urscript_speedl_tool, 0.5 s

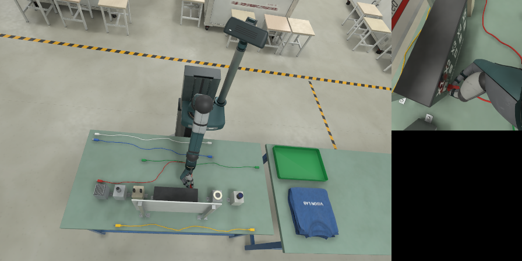R 157 1366 389, 51 63 -59, -76 65 3, 1, tips 13 36 124, 18 59 126, 7 45 62. Base. Camera 2248, 12 85 51, 99 -14 0

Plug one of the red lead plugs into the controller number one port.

speedl(in_tool([0.000, 0.000, 0.000, 0.00, 0.00, 0.00]), a=5)
rq_move(255)
set_thumb([0.005, 0.010, -0.007])
set_index([0.002, -0.006, -0.005])
set_middle([0.000, 0.000, 0.000])
set_base([0.000, 0.000, 0.000])
